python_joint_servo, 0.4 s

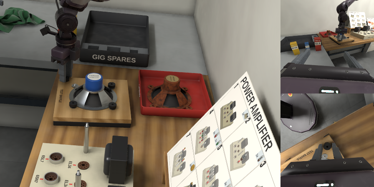R joints 65 18 -107 77 -60 -18 -142, 429 -67 53, 0 0 -100, 95 32 0, 30. L joints 12 68 -62 67 8 73 -139, 408 350 162, 38 -91 -15, -93 -37 -8, 110. Torso joints 903. Base. Camera -425 -1094 840, 66 53 -53, 67 -73 10
right.servo_j([1.135, 0.323, -1.867, 1.344, -1.050, -0.308, -2.471])
right.gripper.move(0.030)
left.servo_j([0.203, 1.183, -1.088, 1.165, 0.145, 1.267, -2.431])
left.gripper.move(0.110)
torso.move(0.903)
base.move(0.000, 0.000, 0.000)

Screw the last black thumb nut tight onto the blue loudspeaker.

right.servo_j([1.139, 0.325, -1.865, 1.351, -1.056, -0.309, -2.465])
right.gripper.move(0.016)
